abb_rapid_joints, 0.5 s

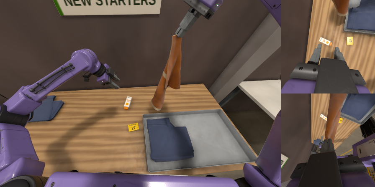R joints 141 19 57 45 20 -127 128, 554 -142 615, 5 42 -91, -81 -52 -28, 3. L joints 86 56 110 106 -57 -93 -9, 538 157 353, 27 -40 -87, -96 -9 -26, 44. Torso joints 822. Base. Camera 128 2 736, 66 2 -75, 3 -100 0
T_ROB_R: MoveAbsJ [140.7,19.2,57.2,45.4,19.7,-126.9,128.4], vmax, fine, tool0;
T_ROB_R: g_MoveTo 2.6;
T_ROB_L: MoveAbsJ [86.2,55.5,110.3,106.4,-56.8,-93.5,-8.8], vmax, fine, tool0;
T_ROB_L: g_MoveTo 44.3;
Set_torso [822.4];
Set_base [0.0,0.0,0.0];

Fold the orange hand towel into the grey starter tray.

T_ROB_R: MoveAbsJ [146.7,29.0,52.9,60.9,16.8,-108.9,140.0], vmax, fine, tool0;
T_ROB_R: g_MoveTo 0.0;
T_ROB_L: MoveAbsJ [86.2,55.5,110.2,106.5,-56.9,-93.4,-8.8], vmax, fine, tool0;
Set_base [0.1,0.0,0.0];
